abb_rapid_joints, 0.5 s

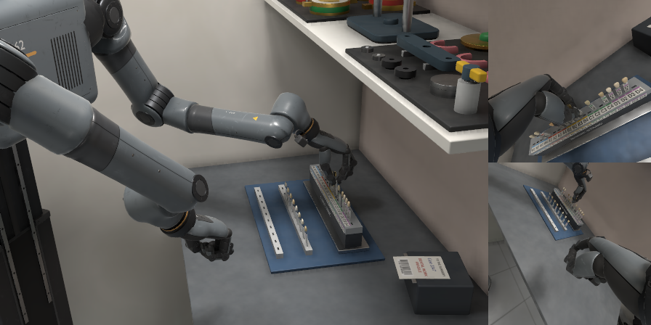R joints 93 47 -120 103 -118 9 -145, 442 -18 157, 1 0 -100, 46 89 0, 0, tips 36 77 95, 30 110 121, 6 41 65, -13 37 59. L joints 0 29 -3 92 1 -60 47, 552 462 127, 6 3 -100, -81 -58 -7, 8, tips 24 -40 124, 24 -53 123, 6 -76 125, -15 -76 121. Torso joints 876. Base. Camera 890 -783 804, -38 81 -44, 91 41 -4
T_ROB_R: MoveAbsJ [92.6,47.1,-120.1,103.3,-118.0,9.4,-144.9], vmax, fine, tool0;
T_ROB_R: g_MoveTo 0.0;
T_ROB_R: Set_thumb [35.6,77.0,94.8];
T_ROB_R: Set_index [29.5,110.1,120.9];
T_ROB_R: Set_middle [5.6,40.5,64.6];
T_ROB_R: Set_ring [-13.0,37.4,59.4];
T_ROB_L: MoveAbsJ [0.5,28.7,-2.7,92.0,0.5,-60.1,46.8], vmax, fine, tool0;
T_ROB_L: g_MoveTo 8.5;
T_ROB_L: Set_thumb [23.8,-39.6,123.6];
T_ROB_L: Set_index [24.1,-53.5,123.3];
T_ROB_L: Set_middle [5.6,-75.8,124.8];
T_ROB_L: Set_ring [-15.2,-76.1,121.1];
Set_torso [876.0];
Set_base [0.0,0.0,0.0];

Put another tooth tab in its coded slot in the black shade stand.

T_ROB_R: Set_index [29.4,110.1,120.9];
T_ROB_R: Set_middle [5.6,40.3,65.0];
T_ROB_R: Set_ring [-12.8,37.3,59.4];
T_ROB_L: MoveAbsJ [1.3,28.5,-3.2,89.5,1.2,-59.7,46.4], vmax, fine, tool0;
T_ROB_L: g_MoveTo 0.0;
T_ROB_L: Set_thumb [24.8,-49.8,120.0];
T_ROB_L: Set_index [23.2,-41.6,117.7];
T_ROB_L: Set_middle [5.6,-75.4,124.8];
T_ROB_L: Set_ring [-15.7,-76.1,121.1];
